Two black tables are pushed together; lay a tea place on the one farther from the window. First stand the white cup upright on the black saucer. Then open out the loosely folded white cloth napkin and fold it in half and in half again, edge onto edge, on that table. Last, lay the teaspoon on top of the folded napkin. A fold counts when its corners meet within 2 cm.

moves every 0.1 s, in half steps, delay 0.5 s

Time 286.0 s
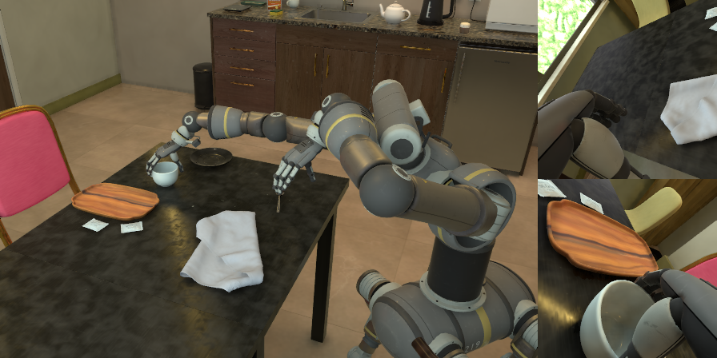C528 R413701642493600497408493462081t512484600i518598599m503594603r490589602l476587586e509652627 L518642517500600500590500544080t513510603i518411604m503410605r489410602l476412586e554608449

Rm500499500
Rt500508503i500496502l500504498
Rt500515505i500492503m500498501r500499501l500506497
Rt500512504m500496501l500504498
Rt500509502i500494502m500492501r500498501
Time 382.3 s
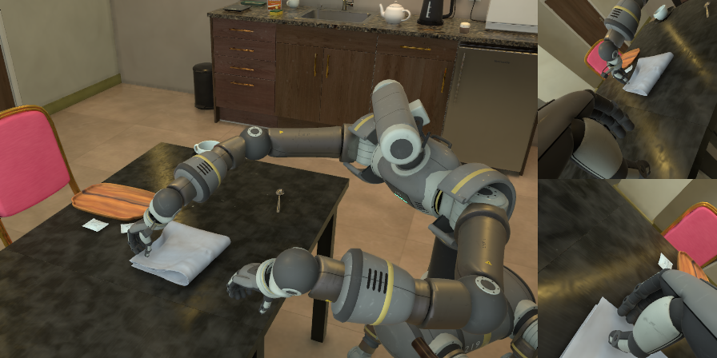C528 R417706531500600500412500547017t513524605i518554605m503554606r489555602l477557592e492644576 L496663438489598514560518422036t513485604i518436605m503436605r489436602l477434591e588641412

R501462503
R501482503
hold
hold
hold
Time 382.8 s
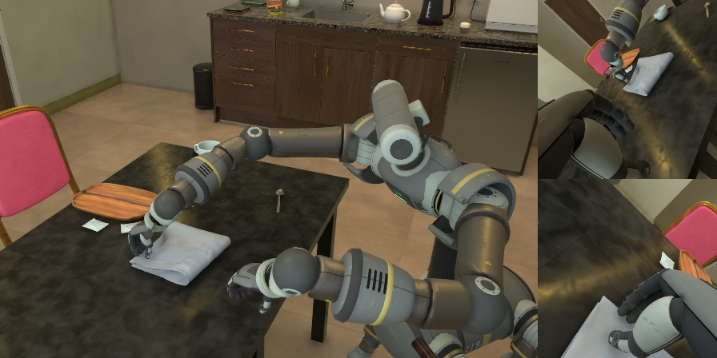C528 R417703531500600500412500547017t513524605i518554605m503554606r489555602l477557592e492642576 L496662438489598514560518422036t513485604i518436605m503436605r489436602l477434591e588641412

hold
R498496499 L500498500
R499478497499500502500e506516507 L502480501499500502500e492518508
R501454498498500504500e515526506 L504456502e485528520
R501440503498500504500e526520496 L506444502499498502500e480520533
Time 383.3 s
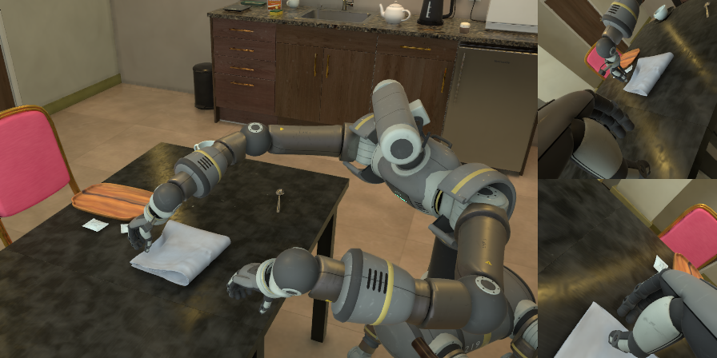C528 R417700532500600500412500547017t513524605i518554605m503554606r489555602l477557592e492640577 L496663438489598514560518422036t513485604i518436605m503436605r489436602l477434591e588641412

R501440503e532512476 L504444502e477506540
R499456502e535504463 L500456500e477496545
R498474499e538496451 L496470498e478490547
R501490498501500498500e545484434 L496486498499500497500e481488551
R503510499502500496500e538486436 L496506498502500496500e482500542
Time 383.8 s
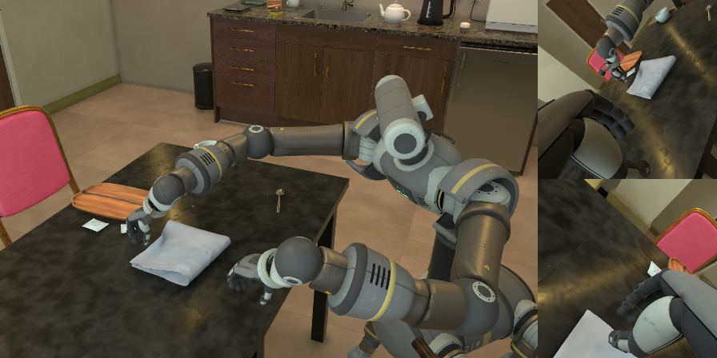C528 R417689531498600499412498547017t513524605i518554605m503554606r489555602l477557592e495644577 L497652438487598513560518422036t513485604i518436605m503436605r489436602l477434591e585644416

R503518499e517500464 L496514498e489508521
R496516500e501508492 Le494508504
Re497502503
hold
hold
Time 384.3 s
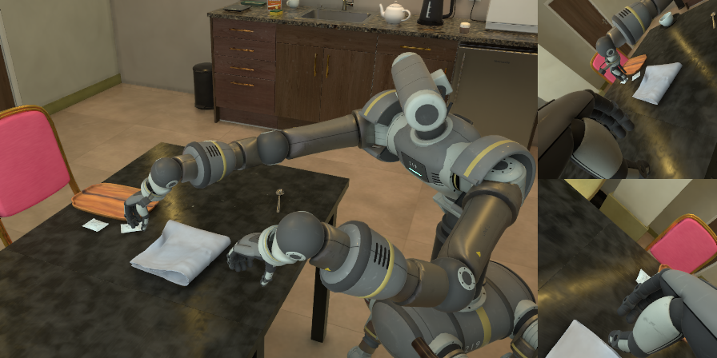C528 R417683532500600499412500547017t513524605i518554605m503554606r489555602l477557592e506641563 L497646438488598514560518422036t513485604i518436605m503436605r489436602l477434591e580642429

Rt500497500i500505501m500502500r500499500
Rt499487502i501515503m500510502r501492496l501496499
Rt500475501i502525501m501522502r502479479l504484491
Rt500471498i502525498m502525501r502480465l506476475
Rt500478497i501519497m502524498r501489461l504482466
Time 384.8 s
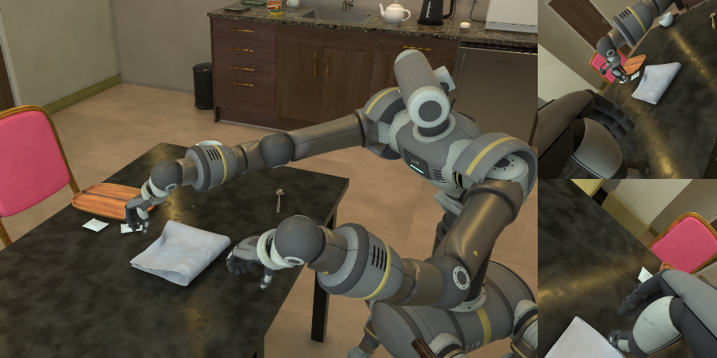C528 R417685532500600500412500547018t513524605i518554605m503554606r489555602l477557592e506642562 L496648438489598514560518422036t513485604i518436605m503436605r489436602l477434591e579644429

Ri501511497l501492472
Rr500500492l500500486
Rm500503499r500500498l500500495
R500498500r500500499l501500498
R508498508t500503501i500492501m500497500r500501498l500501497
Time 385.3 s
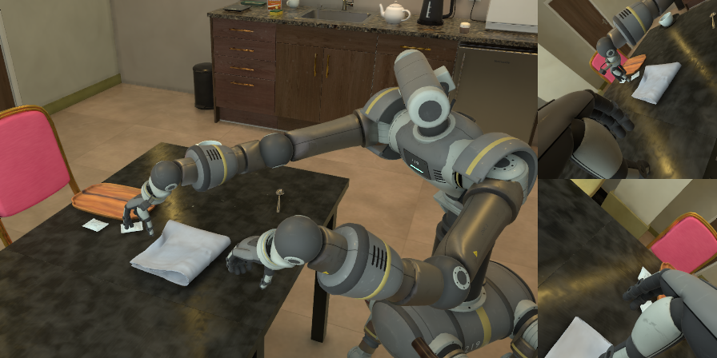C528 R417686532500600500412500547081t512492604i520586605m505585607r491533561l482532561e506642562 L496648438489598514560518422036t513485604i518436605m503436605r489436602l477434591e579644429

R521496522500498500500t500506501i500489501m500493500
R538496540500494500500t500509501i500488501m500490500
R552492552500492500500t500510500i500489500m500490500
R561490560500492500500t500510500i500489500m500489500e508534620
R569488568500490500500t500511500i500489500m500489500e515524624
